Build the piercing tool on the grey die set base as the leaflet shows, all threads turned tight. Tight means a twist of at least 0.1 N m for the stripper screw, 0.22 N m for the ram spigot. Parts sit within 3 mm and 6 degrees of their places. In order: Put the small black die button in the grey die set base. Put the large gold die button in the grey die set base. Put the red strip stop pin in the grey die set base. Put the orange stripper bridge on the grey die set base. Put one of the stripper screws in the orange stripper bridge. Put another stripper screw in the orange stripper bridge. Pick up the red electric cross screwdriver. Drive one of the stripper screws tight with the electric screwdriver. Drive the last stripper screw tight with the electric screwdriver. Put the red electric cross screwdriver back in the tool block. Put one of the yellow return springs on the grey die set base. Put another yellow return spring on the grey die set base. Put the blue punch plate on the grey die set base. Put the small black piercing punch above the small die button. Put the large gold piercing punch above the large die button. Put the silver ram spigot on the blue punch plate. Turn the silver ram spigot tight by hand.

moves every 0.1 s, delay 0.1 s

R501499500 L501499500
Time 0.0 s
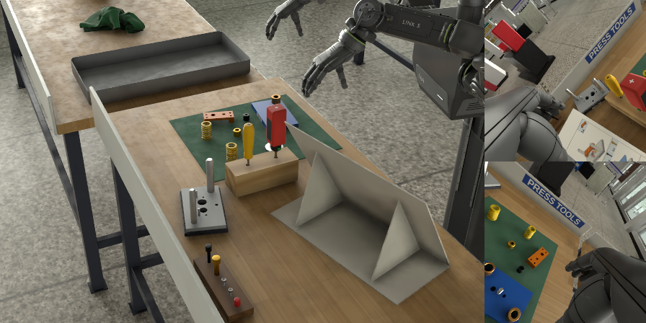C535 R537714732500600500403500477081t513490603i518589604m503590605r489590602l476588586e615673790 L553692604500600500597500523081t513510603i518411604m503410605r489410602l476412586e637651564

R501498500 L501498500
R502494500e499493499 L501494500e499494500
R502487500e499487500 L502487499e500488500
R502479500e499479500 L502480499e500480500
R502472499e499473499 L502473499e500475500
R501466499e500469498 L502466500e499471501
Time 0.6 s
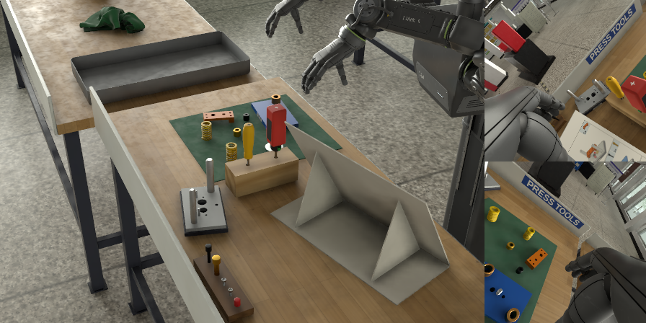C535 R537711732500600500403500477081t513490603i518589604m503590605r489590602l476588586e615670790 L553688604500600500597500523081t513510603i518411604m503410605r489410602l476412586e637648564

R501465500e500468498 L501465500e499471501
R501469500e500470499 L501469500e499472501
R501471500e500471499 L501471499e499473500
R502472499e499471499 L501472499e499473500
R502472499e499472500 L502472499e499472500
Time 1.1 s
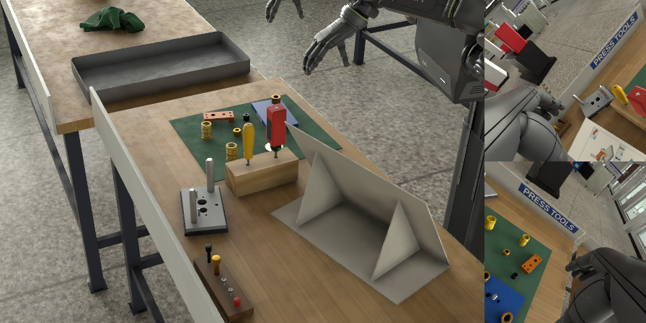C535 R537698732500600500403500477081t513490603i518589604m503590605r489590602l476588586e615658789 L553676604500600500597500523081t513510603i518411604m503410605r489410602l476412586e637637564

R502471499e499471500 L502472500e499471500
R501471500e499470500 L502471500e499471500
R501470500e499470499 L501470500e499471500
R501470500e500470499 L501471499e499471500
R502471500e500471500 L501471499e499471500
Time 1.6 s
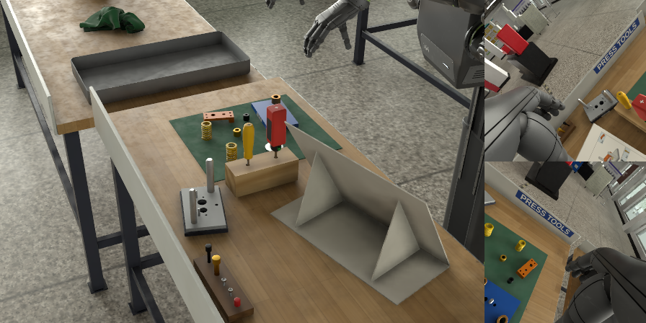C535 R537687732500600500403500477081t513490603i518589604m503590605r489590602l476588586e615647789 L553665604500600500597500523081t513510603i518411604m503410605r489410602l476412586e637626564

R502469500e500469499 L502470499e500470500
R502470500e500470499 L502470500e499470500
R502470500e499469499 L502470500e499471500
R501471500e499470499 L502470500e499471500
R501473499e499471500 L501473499e499472500
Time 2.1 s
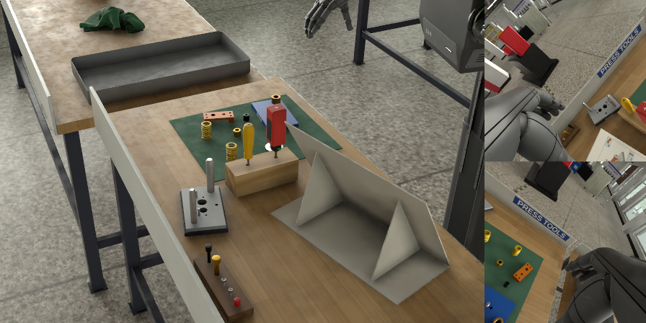C535 R537676732500600500403500477081t513490603i518589604m503590605r489590602l476588586e615635789 L553653604500600500597500523081t513510603i518411604m503410605r489410602l476412586e637614564

R501477499e498474500 L501477499e499473499
R502484499e499481500 L501485499e499480499
hold
R502496500
L502498500
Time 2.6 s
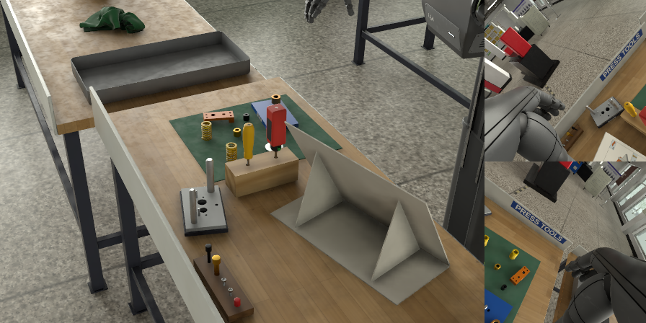C535 R537668732500600500403500477081t513490603i518589604m503590605r489590602l476588586e614626790 L553645604500600500597500523081t513510603i518411604m503410605r489410602l476412586e637605564

hold
hold
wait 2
B504501501
B511503502
B521505504
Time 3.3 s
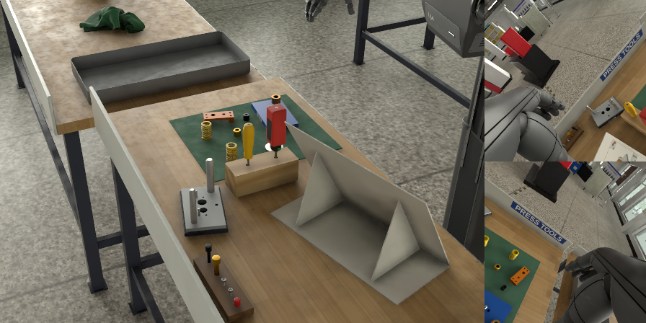C535 R536667732500600500403500477081t513490603i518589604m503590605r489590602l476588586e614626789 L553645604500600500597500523081t513510603i518411604m503410605r489410602l476412586e637605564

B531507505
B540509507
B547511508
B552512510
B555513510
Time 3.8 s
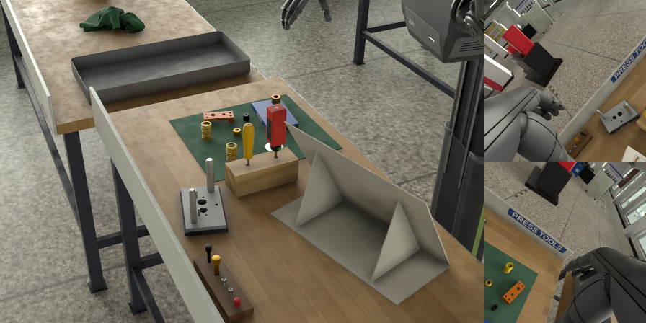C535 R517667720500600500403500475081t513490603i518589604m503590605r489590602l476588586e596626780 L536645592500600500597500525081t513510603i518411604m503410605r489410602l476412586e624605556

B556514510
B556514510
B554513510
B551512510
B545511508
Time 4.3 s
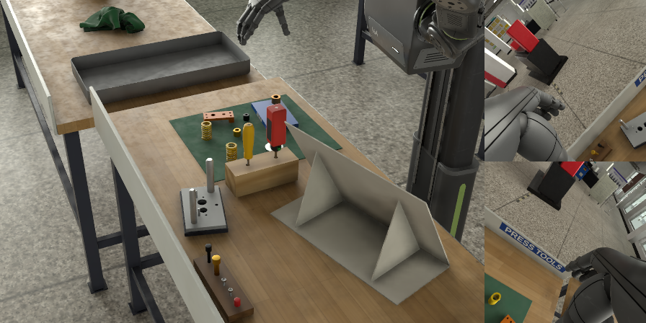C535 R489667701500600500404500471081t513490603i518589604m503590605r489590602l476588586e567626765 L513645574500600500596500529081t513510603i518411604m503410605r489410602l476412586e602605541

B538509507
B529507505
B520504504
B510502502
hold
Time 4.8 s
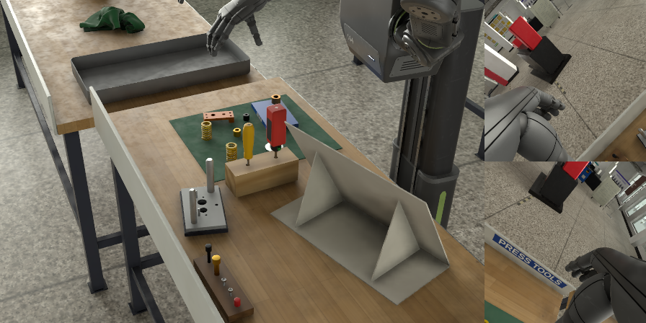C535 R474667689500600500405500469081t513490603i518589604m503590605r489590602l476588586e548627754 L500645563500600500595500531081t513510603i518411604m503410605r489410602l476412586e589605531

hold
hold
hold
hold
hold
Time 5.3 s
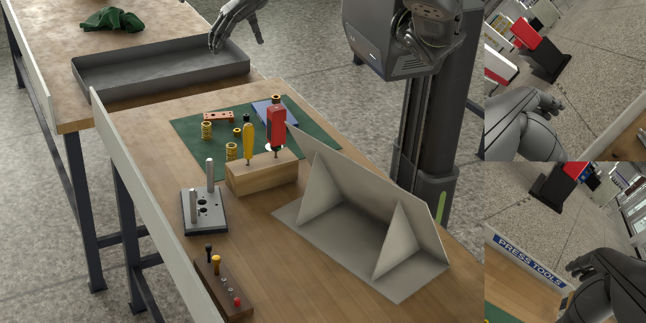C535 R475667690500600500405500469081t513490603i518589604m503590605r489590602l476588586e547626754 L501645564500600500595500531081t513510603i518411604m503410605r489410602l476412586e588605531

hold
hold
hold
hold
Ri501500500r500489501l500497502
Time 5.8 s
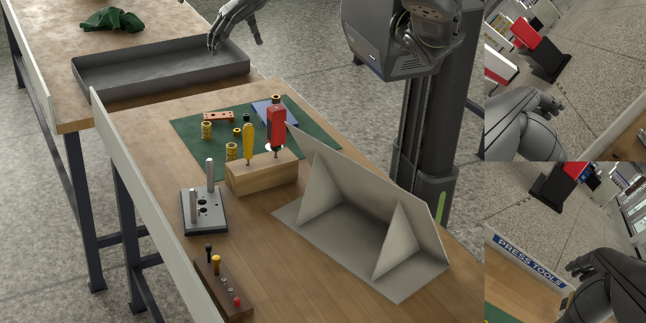C535 R474667690500600500405500469081t513490603i518589604m503590605r489590602l476588586e547626754 L501645564500600500595500531081t513510603i518411604m503410605r489410602l476412586e588605530

Rm501500500r500467495l501480506
Ri502500500m502500500r501449473l505453495
Rr502458459l506449470
Rr502480461l504469461
Rr501495482l501493471
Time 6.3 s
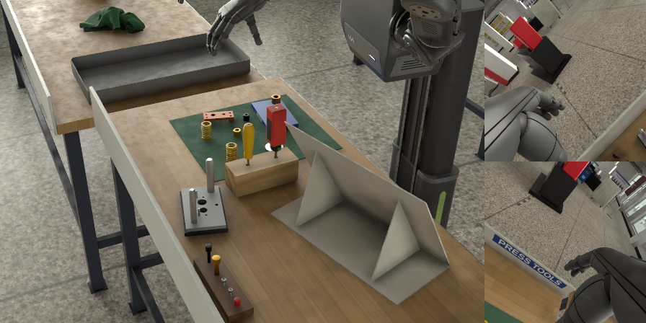C535 R474667690500600500405500469081t513490603i520589604m505590605r491535570l482534571e547626753 L500645564500600500595500531081t513510603i518411604m503410605r489410602l476412586e588605530

Rl500500490
Rt500501500i500497501m500499500r500500497l500501496
R501497504500501500500t500506501i500491501m500493500
R501494509500502500500t500512501i500486501m500488500
R501502519500505500500t500515501i500488500m500488500
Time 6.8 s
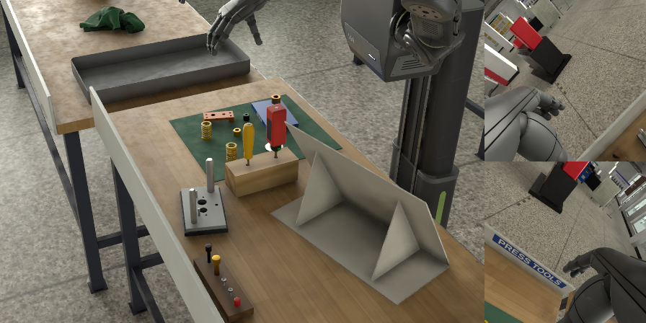C535 R474667690500600500405500470078t513493604i520582606m505585605r492533556l482533551e547626754 L500645564500600500595500531081t513510603i518411604m503410605r489410602l476412586e588605530

R502517528500507501500t500513500i500490500m500488500e508534514
R503535534500509501500t500512500i500489500m500488500e515528514
R505548536500510501500t500513500i500489500m500488500e522509510
R508556536501511500500t500506500i500496500m500490500 L501500500
R511560535501511500500t500504500i500496500m500495500
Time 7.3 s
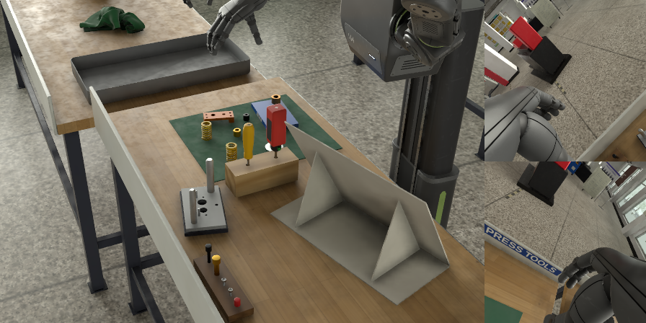C535 R474677702499600499402499480038t513514605i520564606m505566605r492533556l482533550e552634758 L500645564500600500595500531081t513510603i518411604m503410605r489410602l476412586e588605530

R515562531500512500500t500500499m500499500
R517563528500512501500t501513497i499491498m500494498r500500498l501500499
R520564523500512501500t500502500i500499500m500499500r500500499
R522565519501512501500t500509499i500496499m500495499l500500499
R525565513501512500500t499496502i501503501m500502501l500500501
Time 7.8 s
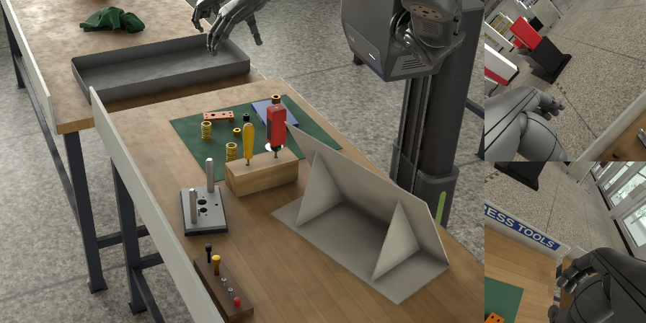C535 R479702713499600499400499496026t513521604i519559605m505560605r492533555l482533550e558630759 L500645564500600500595500531081t513510603i518411604m503410605r489410602l476412586e588604530

R528565509501512500500t500496501l500500501
R530564504500512501500t500495501
R531563500500512501500i500501500
R533562495500511501500
R534561492500511501500
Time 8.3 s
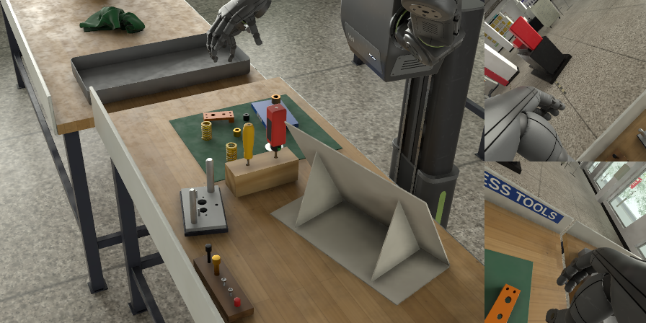C535 R490728716498600500401498512030t513518605i520561606m505561605r492533555l482533550e555639760 L500645564500600500595500531081t513510603i518411604m503410605r489410602l476412586e588604530

R535560489501511501500
R535558487501510501500
R532553486500509501500
R527547487500507500500
R520539490500505500500
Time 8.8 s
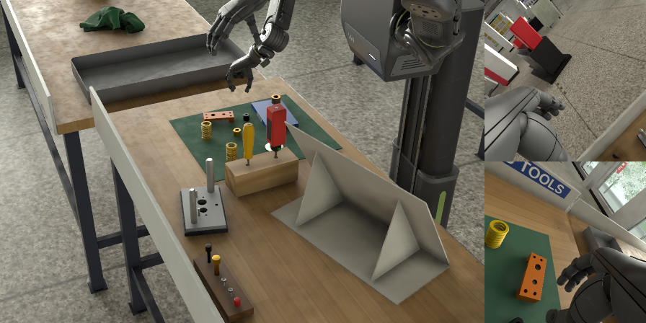C535 R503751712497600501403497526031t513518605i520561605m505561605r492533555l482533550e549657759 L500645564500600500595500531081t513510603i518411604m503410605r489410602l476412586e588604530

R513531493
R508521497
R504511498
hold
hold
